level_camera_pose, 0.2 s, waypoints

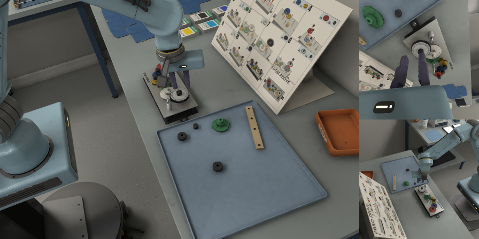R -66 473 572, 1 100 1, -100 1 -3, 23. Base. Camera 589, -9 73 68, 99 12 0
R483618393501600501400501497023 B500500500

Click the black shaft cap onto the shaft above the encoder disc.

R488619384501600501400501497023
